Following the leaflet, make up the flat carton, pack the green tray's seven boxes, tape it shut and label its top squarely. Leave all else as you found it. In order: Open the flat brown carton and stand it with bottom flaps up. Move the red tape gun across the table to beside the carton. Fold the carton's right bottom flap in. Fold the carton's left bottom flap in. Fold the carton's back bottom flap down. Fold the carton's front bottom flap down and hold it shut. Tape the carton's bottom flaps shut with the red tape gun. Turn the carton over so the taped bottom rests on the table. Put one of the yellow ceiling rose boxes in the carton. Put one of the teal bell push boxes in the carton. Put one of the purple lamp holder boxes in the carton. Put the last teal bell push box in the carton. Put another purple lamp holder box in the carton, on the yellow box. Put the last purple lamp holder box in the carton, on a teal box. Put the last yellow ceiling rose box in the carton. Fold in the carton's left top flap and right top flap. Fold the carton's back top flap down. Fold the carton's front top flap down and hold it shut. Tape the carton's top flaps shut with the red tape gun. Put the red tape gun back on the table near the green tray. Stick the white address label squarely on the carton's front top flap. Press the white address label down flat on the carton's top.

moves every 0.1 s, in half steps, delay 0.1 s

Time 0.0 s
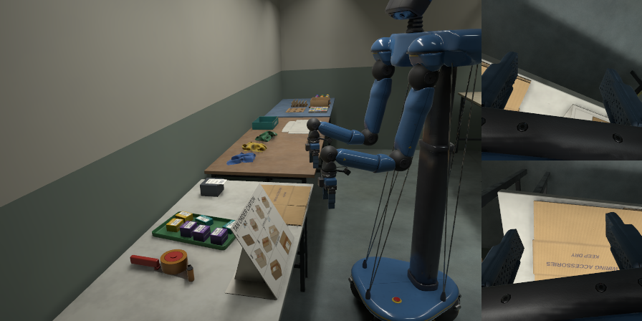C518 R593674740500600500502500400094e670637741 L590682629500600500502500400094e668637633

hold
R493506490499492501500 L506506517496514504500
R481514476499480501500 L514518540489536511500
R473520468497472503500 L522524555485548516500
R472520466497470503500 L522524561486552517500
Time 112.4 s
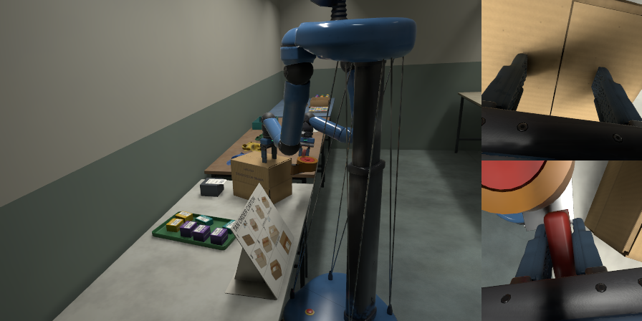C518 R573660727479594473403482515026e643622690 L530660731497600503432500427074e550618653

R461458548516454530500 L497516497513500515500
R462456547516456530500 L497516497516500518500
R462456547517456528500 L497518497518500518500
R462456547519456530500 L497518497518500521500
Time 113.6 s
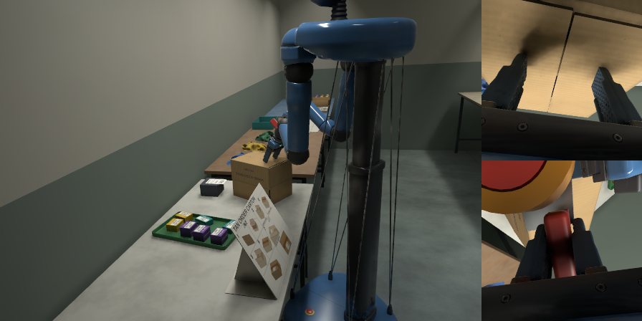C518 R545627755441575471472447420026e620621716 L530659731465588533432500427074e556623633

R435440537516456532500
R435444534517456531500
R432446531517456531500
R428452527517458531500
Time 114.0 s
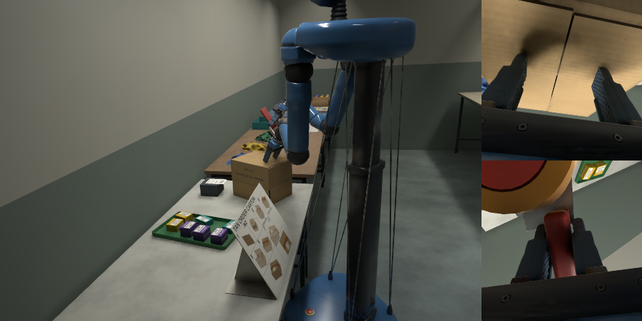C518 R530614762435564459514457411026e610615731 L530659731465588533432500427074e556623633

R425456524517458531500
R424462523519460532500
R421468520519462535500
R417478516520464537500
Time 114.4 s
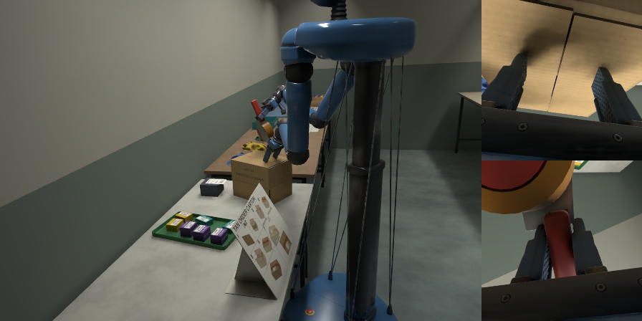C518 R514606767435554447550478416026e598606742 L530659731465588533432500427074e556623633

R417486516520468537500
R417496513519474538500
R421504512519480538500
R422510510519484538500
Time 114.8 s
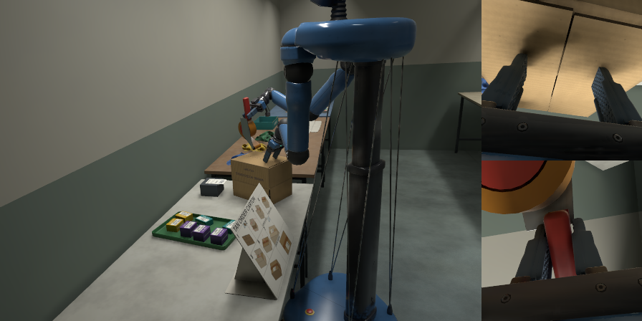C518 R496604769433542439569508428026e588597748 L530659731465588533432500427074e556623633

R427514509517488537500
R455510506510494521500
R484506504504498507500
hold
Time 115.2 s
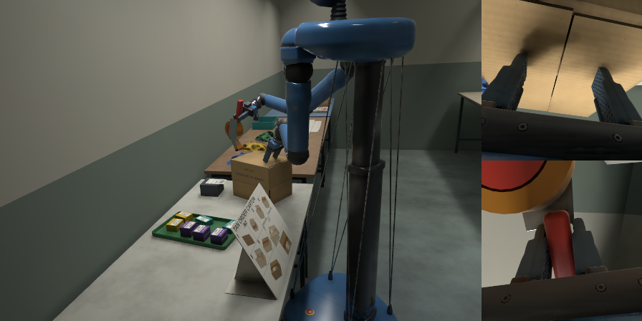C518 R486606770430535438571526434026e583591750 L530659731465588533432500427074e556623633

hold
hold
hold
R496502504
hold
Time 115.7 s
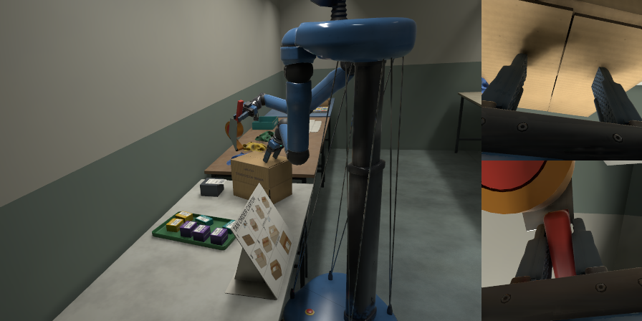C518 R486606770430535438571526434026e583591750 L530659731465588533432500427074e556623633

hold
hold
R494522494499500501500
R491544486497500500500
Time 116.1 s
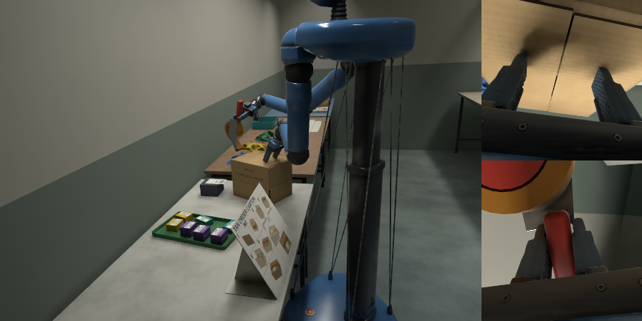C518 R486608770430535438571526434026e583591750 L530659731465588533432500427074e556623633

R493552484496500499500
R494546489497500500500
R496542493
R499540499
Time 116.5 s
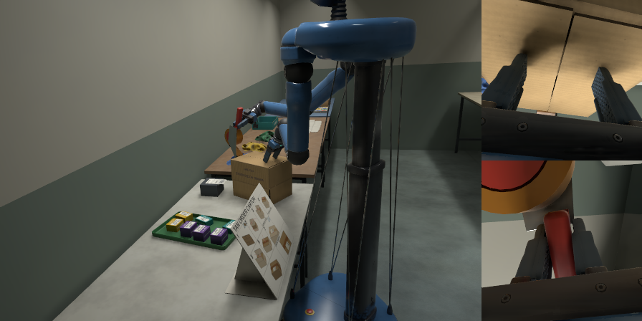C518 R485618766430533437571524434026e583592748 L530659731465588533432500427074e556623633

R499538501499500499500
R500534503
R503522500497500497500
R504510499494500494500
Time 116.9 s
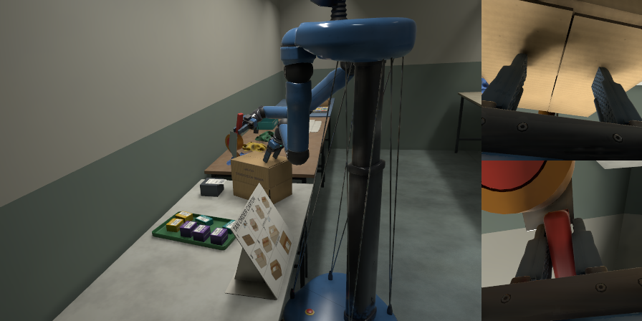C518 R486625766430533436571522433026e583592749 L530659731465588533432500427074e556623633

R504502496493500493500
R504500496493500493500
R503502497493498493500
R503502497491498492500
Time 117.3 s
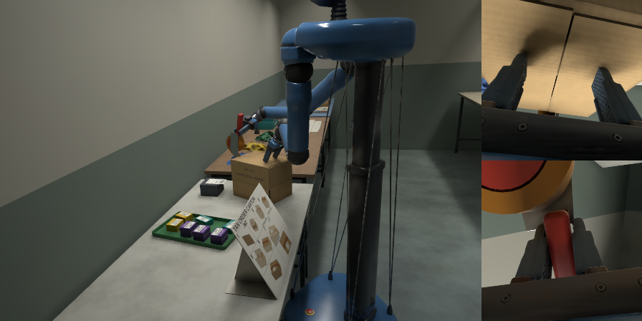C518 R486625765431534435572517433026e583592748 L530659731465588533432500427074e556623633

hold
hold
R503486497493498493500
R503470497
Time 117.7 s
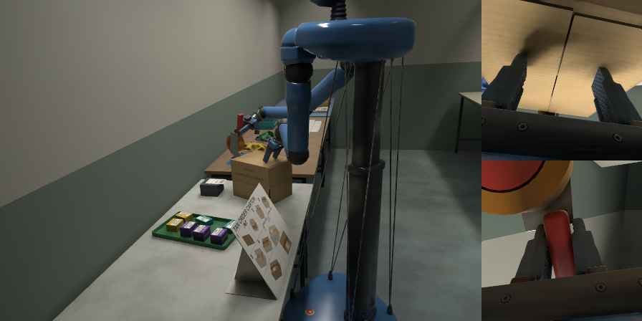C518 R486624765432534435572516433027e583592748 L530659731465588533432500427074e556623633

R503464497491500492500
R503466497
R503468497496498496500
R503470497499498499500
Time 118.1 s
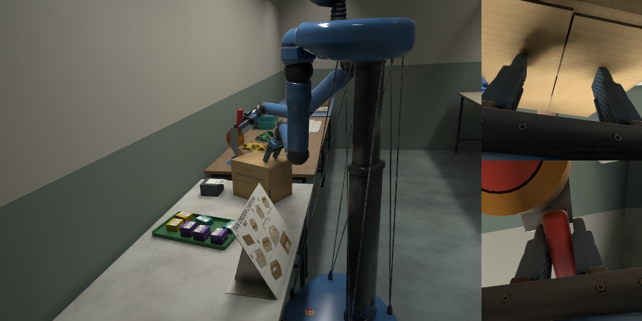C518 R487616765432534435572515432027e584593748 L530659731465588533432500427074e556623633

R506474494500498503500
R510478490501500504500
R515486487501500504500
R520494483503498503500
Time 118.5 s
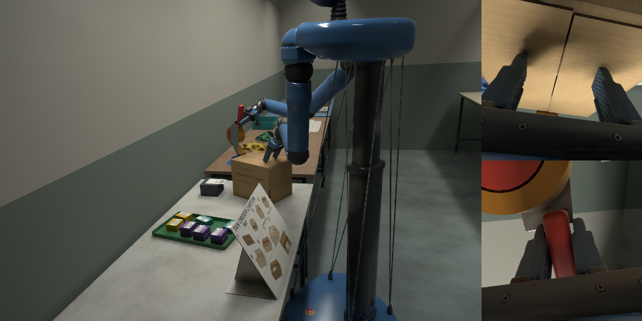C518 R489611763431534436571520433027e586597745 L530659731465588533432500427074e556623633

R523502480501498501500
R525506474500500500500
R535510467497500497500
R541512462496498496500
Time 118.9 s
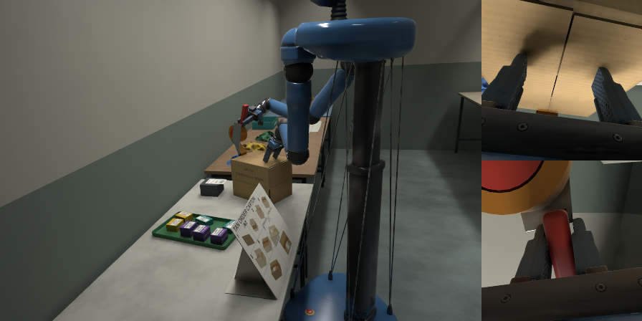C518 R495610758429533438570527434027e593605739 L530659731465588533432500427074e556623633

R542514460497498497500
R539514463499498499500 L496520499
R538514464499498499500 L496508499
R538514464500500500500 L493496496
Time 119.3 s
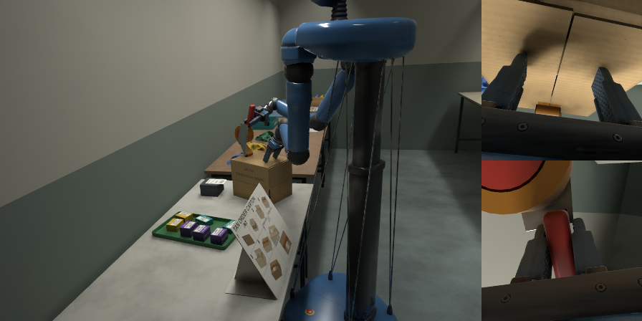C518 R504610749429533438570529435026e600612732 L530659731465588533432500427074e556623633

R538514464499500499500 L480484489
R535514464497498497500 L465474479
R532514467497498497500 L439480462
R531514469497500497500 L415492450
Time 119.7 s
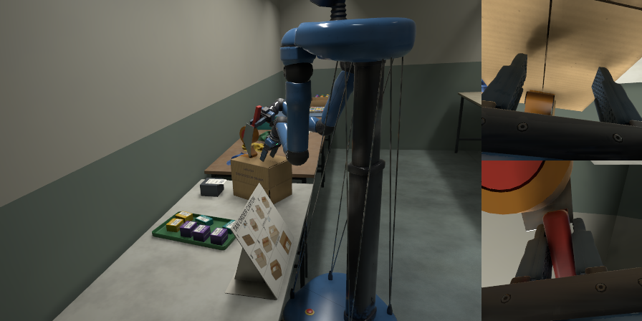C518 R512610742428533439569532436026e607617725 L522655726466588532432500427075e555623631

R530514470497500497500 L406502447
R530514470499500499500 L412508450
R531514472 L439518465
R531514472497500497500 L469526483
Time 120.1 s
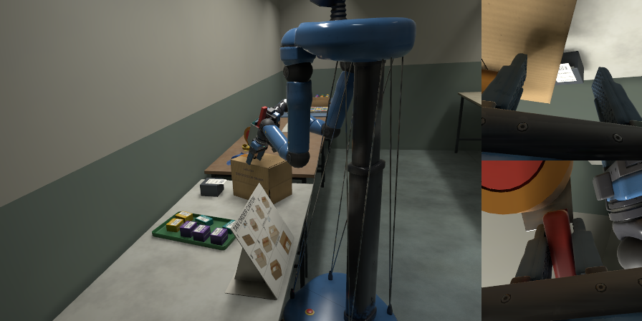C518 R518611736427532440568535436026e614620718 L505656715466588533432501427075e556624625

R532512470497500497500 L489530494
R534512469497500497500 L497530500
R538514464499498499500 L500526500
R541514462500498500500 L499526499
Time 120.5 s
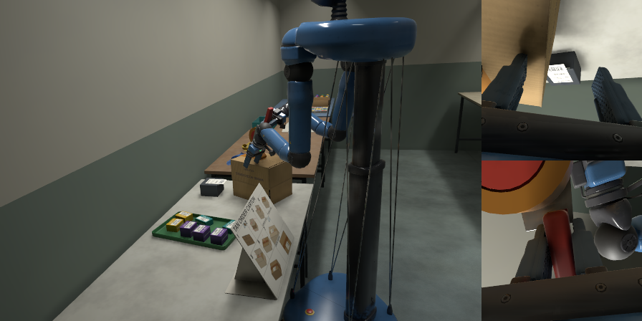C518 R526611728427532440568538437026e621622711 L504659715466587535432502427075e556623624

R542514460499500499500
R545512460499500499500
R545512460499500499500
R544512459499500499500
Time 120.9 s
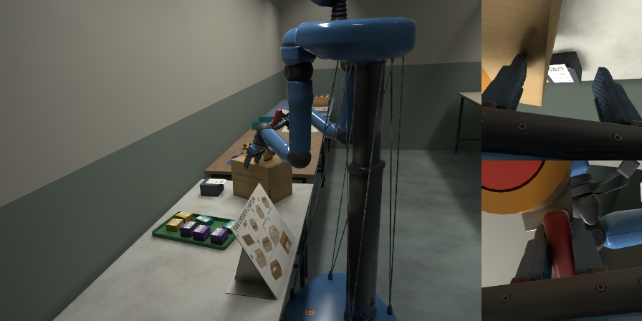C518 R537612719425531441567542438026e632623701 L504659715466587536432503427075e557623624

R544512459499500499500
R544512459499500499500
R544512459
R545510457499498499500
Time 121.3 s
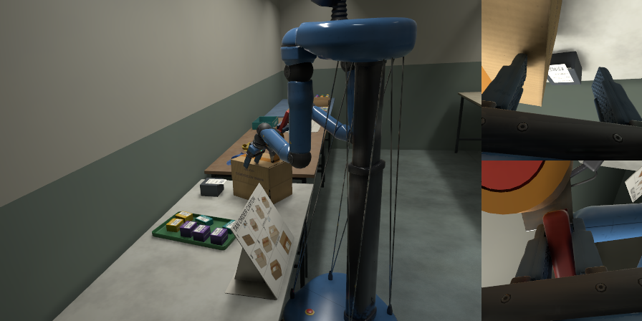C518 R547612709424531442565545439026e642622690 L504659715466587536432503427075e557624624

R548510457504498504500
R549510456510500513500
R548518454514500517500
R546530456517500520500
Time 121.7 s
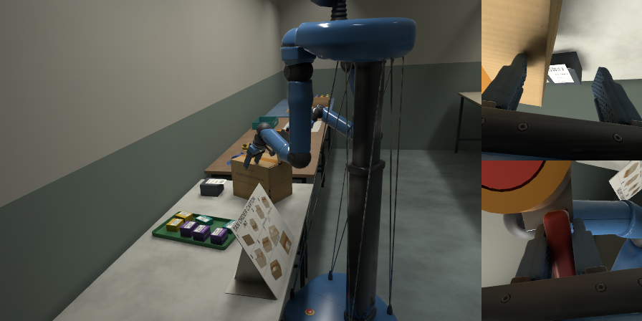C518 R558615699422529444561554443026e656617674 L504659715467587536432504427075e557624624

R539544463517500520500
R530550473517500517500
R514542489518498518500
R500528500521498521500
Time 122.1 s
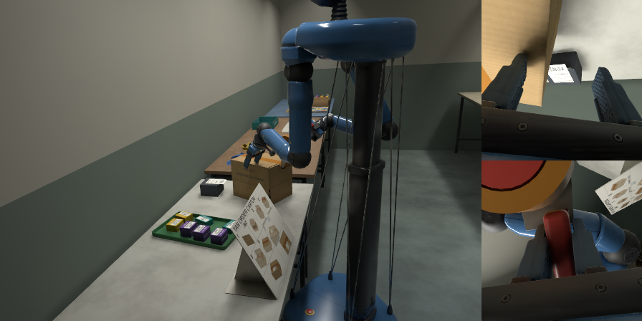C518 R565624692419524447553569451026e664609662 L504659715466587536432503427075e557624624

R496518504520500520500
R496516504514500517500
R494518506513500515500
R493518507513500513500
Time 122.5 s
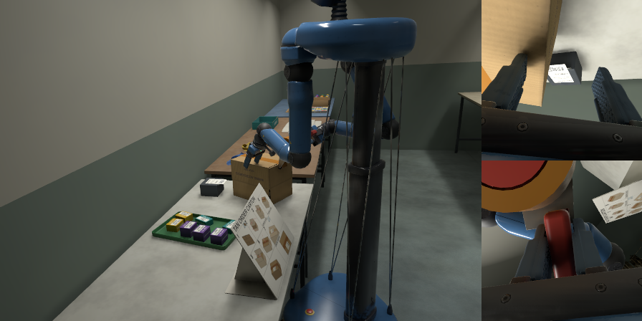C518 R566629691416520449545579458027e665608661 L504659715466587536432503427075e556624624

R492514509511500511500
R492508509
R492504509
R492502509507502507500
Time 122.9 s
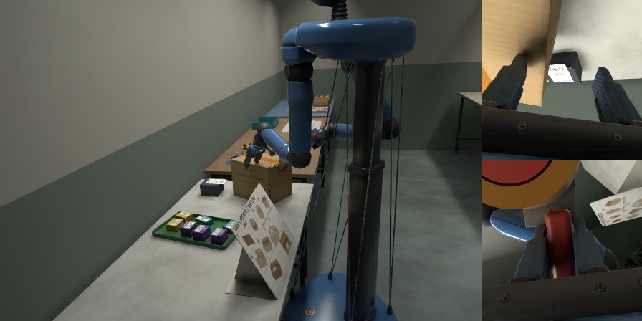C518 R566631691416520450543581460028e665608661 L504659715466587536432503427075e557624624

hold
R493498507507500507500
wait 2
R492498509507500507500
R492502509
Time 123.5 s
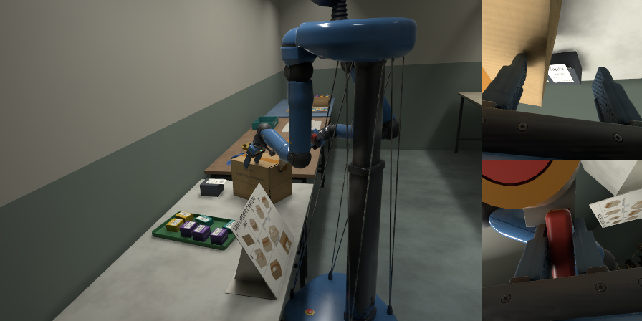C518 R566632691416520450542582461028e665607661 L504659715466587536432503427075e557624624

R492506509509500508500
R492508509
R492510509507500510500
R490510510509500511500
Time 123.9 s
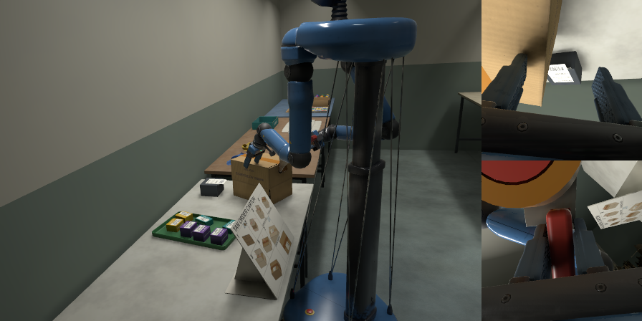C518 R566634691415519450541583462029e665608661 L504659715466587536432503427075e557624624

R490510510510500510500
R489506511
R479492518500502500500
R469478528494502492500
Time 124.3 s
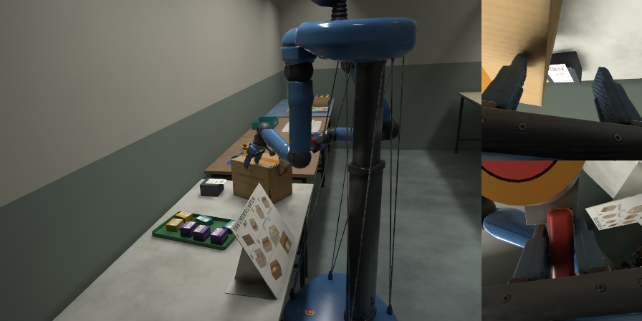C518 R565635692416519450542582461030e664609662 L504659715466587536432503427075e557624624

R462470536490502487500
R461472537486502486500
R473480524487502487500
R487490510490502490500
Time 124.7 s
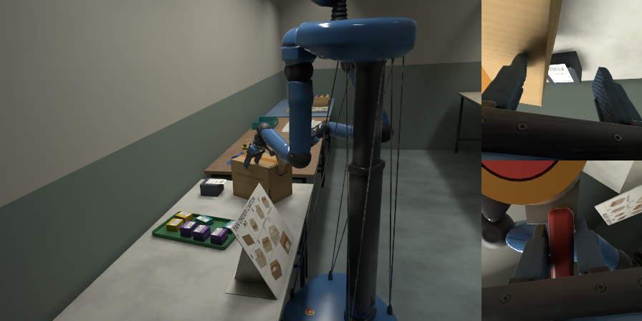C518 R559631698419524447553570452030e660614670 L504659715466587536432503427075e557623624

R501492499489502489500
R508490494489500486500
R513486490491500492500
R513484487496500496500
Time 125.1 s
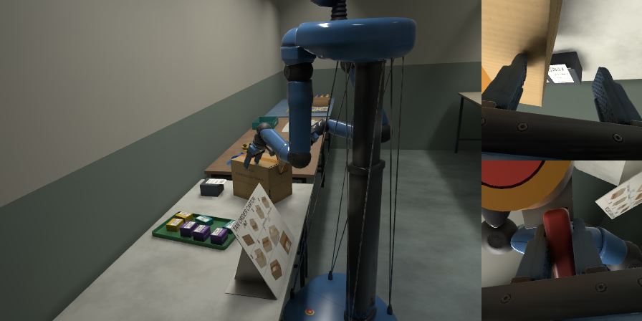C518 R561629696421527445558561446026e660613669 L504659715467587536432504427075e556624624

R507488493
hold
hold
hold
R501480501 L496496496
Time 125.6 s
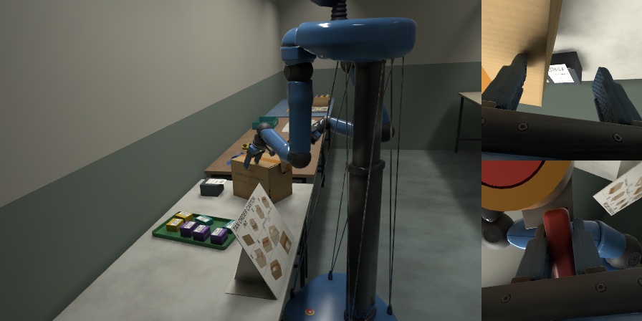C518 R562627695421528445559560445026e661612667 L504659715467587536432503427075e557624624

R507464501499504499500 L493468493
R510480516491516486500 L484444487
R511508531484530473500 L481444476
R513526541480536466500 L487464482
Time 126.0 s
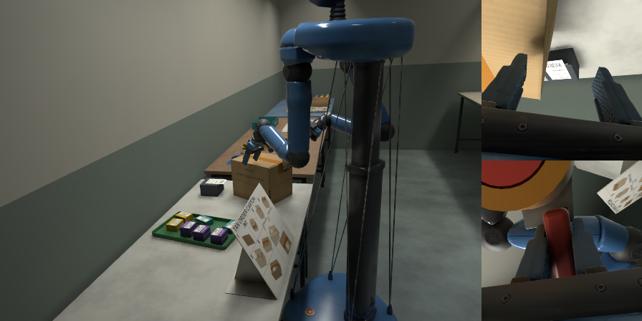C518 R564624697419532451559551437026e661610663 L501651713466588533432501427075e556624625

R512534548479538465500
R510536552476540465500
R512538554476542465500 L499502501
R512540554477544466500
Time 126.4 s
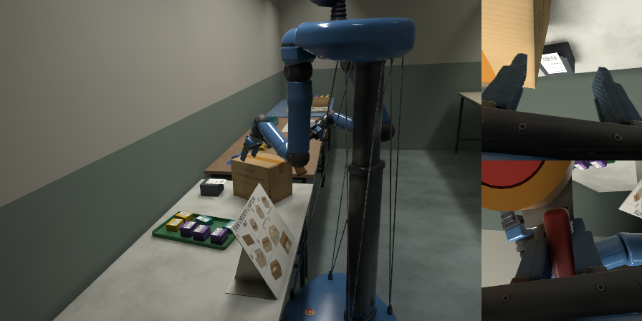C518 R567631708418548468547523415026e658610660 L500648711466588532432500427075e556624626

R512540554476544468500
R514540554476544468500
R517540556477546469500
R519542558477548472500
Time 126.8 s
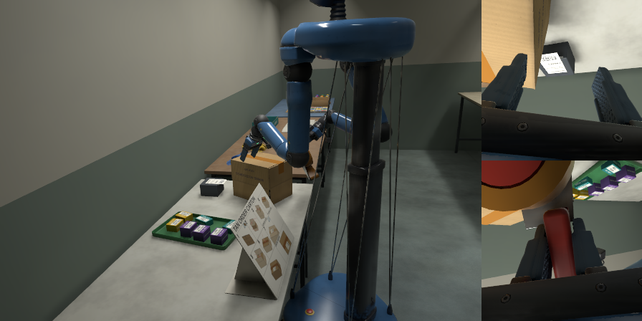C518 R570640720424563484518496402026e656612662 L500648711466588532432500427075e555623626

R519544561477550472500
R522544564480550472500
R526544565481550473500
R529546565480552475500
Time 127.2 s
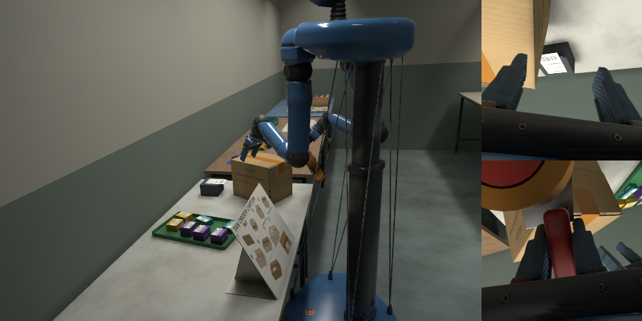C518 R574650733436577499478480405026e652615667 L500648711466588532432500427075e556623625

R533544563481554476500
R537544565481554476500
R539542563482554479500
R541540561483556480500
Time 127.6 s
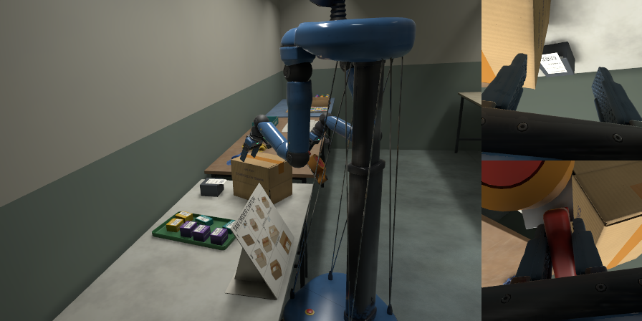C518 R581661748452587509438474426026e646618673 L500648711466588532432500427075e556623625

R544540558483558480500
R546540554483558483500
R546538548483556486500
R544536544484558487500
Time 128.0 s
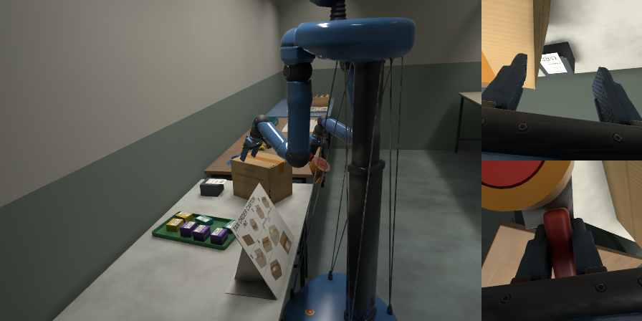C518 R591670760468594515410476463026e641621679 L500649711466588532432500427075e556623625

R543536539484558490500
R540536534484558493500
R536534530484558496500
R528532522484558499500
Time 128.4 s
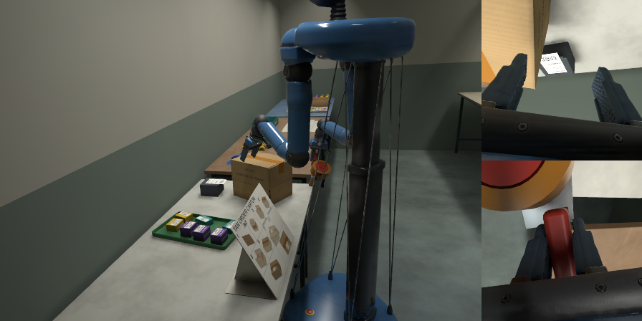C518 R600679769481597516402479508026e637622685 L500649711466588532432500427075e556623625

R523532517484560501500
R517534511483560503500
R510534507483558506500
R501532504484558510500
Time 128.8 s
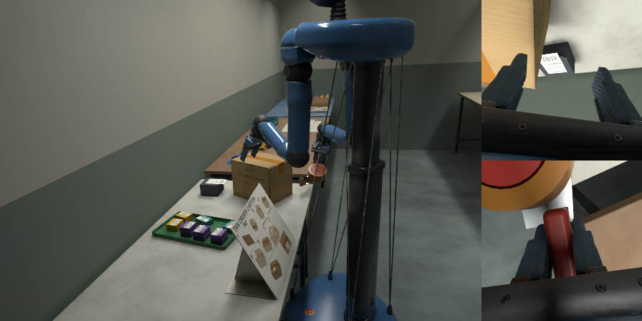C518 R605687773486598512417481552026e635623689 L500649711466588532432500427075e556623625

R493532501486556511500
R486530494485554513500
R480528489483554514500
R476526487482550516500
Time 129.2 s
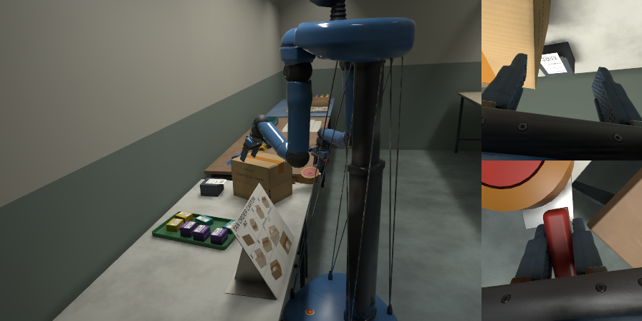C518 R603695773482598509449483584026e635623691 L500649711466588532432500427075e556623625

R472524486483548517500
R470522485483546517500
R469522480482542516500
R467522482483540517500
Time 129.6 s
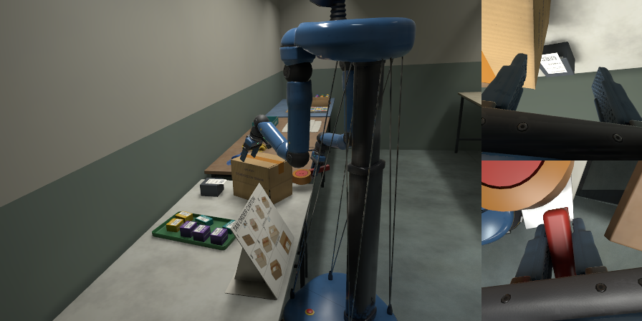C518 R596701770474596506484490598026e635623693 L500649711466588532432500427075e556623625

R470526485486536514500
R479536487489524511500
R489544492494514509500
R496538496
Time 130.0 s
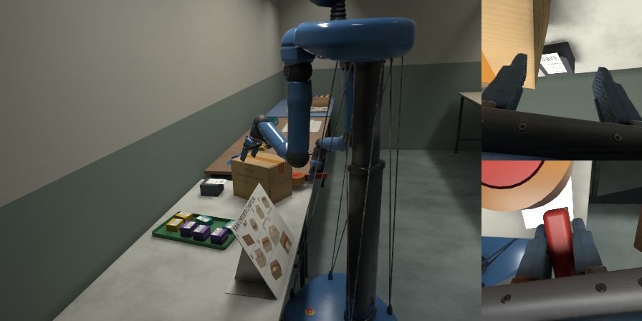C518 R591709767467594503508499600026e634623695 L500649711466588532432500427075e556623625

R499530499499502501524
R500514500
R500502500
hold
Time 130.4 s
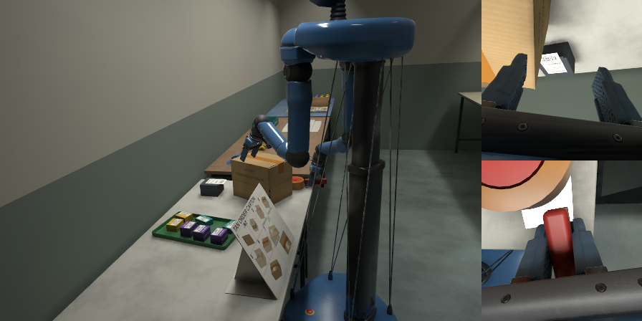C518 R590714767467594504510500599036e633623697 L500648711466588532432500427075e556623625

hold
hold
hold
hold
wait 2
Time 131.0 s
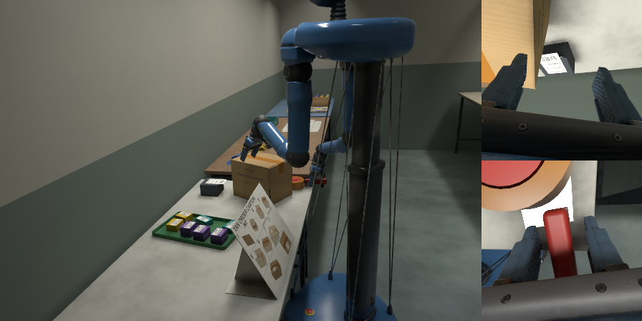C518 R590714767466594503510500599050e633623697 L500649711466588532432500427075e556623625

R503498497
R504496496
hold
hold
hold
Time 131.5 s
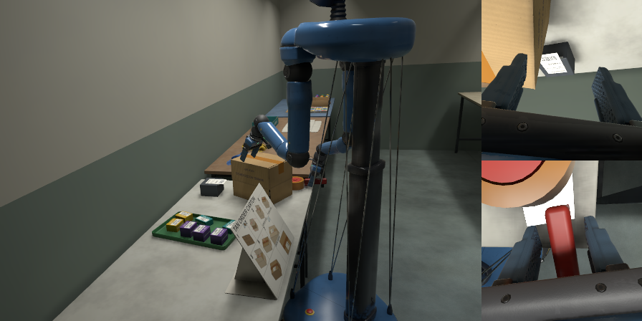C518 R591714766466594504510500599050e634623696 L500649711466588532432500427075e556623625

R499446499500498500500
R497396500501496501540 L500498500500500500519
R490394501509484506540 L501494499
R482416504516472510540 L501488499
